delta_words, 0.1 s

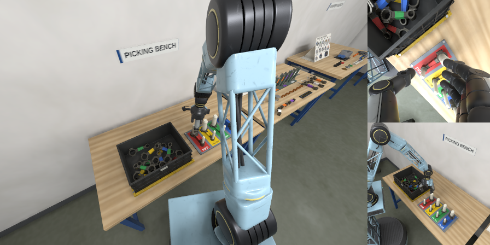R 85 687 608, -4 100 0, 14 1 99, 65, tips 0 -45 176, 30 42 178, 0 43 178, -30 42 178. Base. Camera 1669, 0 73 68, 100 0 0

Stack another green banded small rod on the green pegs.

R left 31 near 18 tipaway 3 cw 15 open 1t500500500i500500500r500500500 B500500500
